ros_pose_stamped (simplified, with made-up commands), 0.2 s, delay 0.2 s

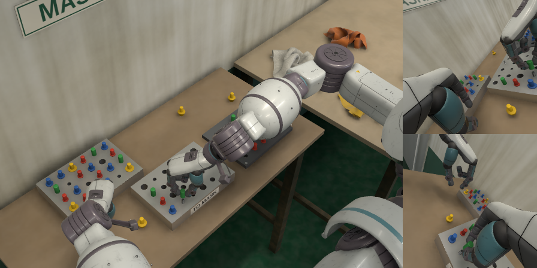R 599 353 917, 4 4 -100, 75 66 6, 1, tips 22 42 153, 24 73 155, 9 55 83. L 649 567 944, 20 -12 -97, -84 49 -23, 11, tips 21 -36 153, 23 -80 155, 9 -54 93. Base. Camera -91 840 2031, 54 -43 -72, -61 -79 1
right_pose: {position: {x: 0.5988, y: 0.3531, z: 0.9171}, orientation: {x: 0.414, y: 0.910, z: 0.028, w: 0.011}}
right_gripper: {position: 0.0014}
right_thumb: {thumb_x: 0.0216, thumb_y: 0.0421, thumb_z: 0.1530}
right_index: {index_x: 0.0240, index_y: 0.0728, index_z: 0.1548}
right_middle: {middle_x: 0.0090, middle_y: 0.0551, middle_z: 0.0833}
left_pose: {position: {x: 0.6486, y: 0.5672, z: 0.9440}, orientation: {x: -0.495, y: 0.861, z: -0.101, w: 0.059}}
left_gripper: {position: 0.0105}
left_thumb: {thumb_x: 0.0212, thumb_y: -0.0361, thumb_z: 0.1530}
left_index: {index_x: 0.0235, index_y: -0.0796, index_z: 0.1545}
left_middle: {middle_x: 0.0086, middle_y: -0.0544, middle_z: 0.0925}
base: {forward: 0.0000, left: 0.0000, turn_left: 0.000}

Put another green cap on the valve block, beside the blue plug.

right_pose: {position: {x: 0.5987, y: 0.3523, z: 0.9116}, orientation: {x: 0.413, y: 0.910, z: 0.030, w: 0.010}}
right_gripper: {position: 0.0000}
right_thumb: {thumb_x: 0.0228, thumb_y: 0.0467, thumb_z: 0.1520}
right_index: {index_x: 0.0240, index_y: 0.0683, index_z: 0.1540}
right_middle: {middle_x: 0.0090, middle_y: 0.0551, middle_z: 0.0832}
left_pose: {position: {x: 0.6488, y: 0.5666, z: 0.9443}, orientation: {x: -0.495, y: 0.861, z: -0.101, w: 0.059}}
left_gripper: {position: 0.0106}
left_thumb: {thumb_x: 0.0214, thumb_y: -0.0359, thumb_z: 0.1529}
left_index: {index_x: 0.0233, index_y: -0.0800, index_z: 0.1544}
left_middle: {middle_x: 0.0081, middle_y: -0.0539, middle_z: 0.0926}
base: {forward: 0.0000, left: -0.0001, turn_left: 0.000}
